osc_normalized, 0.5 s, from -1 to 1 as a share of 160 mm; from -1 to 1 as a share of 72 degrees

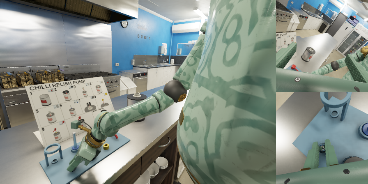R 492 -18 27, 57 28 -77, 44 -90 -1, 15. L 478 140 556, -2 -100 -7, -94 -1 34, 110. Base. Camera 165 282 422, 27 -92 -28, -96 -29 3

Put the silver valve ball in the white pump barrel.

[0.001, -0.003, 0.111, 0.000, 0.000, 0.000, 1.00, 0.000, 0.000, 0.000, 0.000, 0.000, 0.000, -1.00, 0.000, 0.000, 0.000]
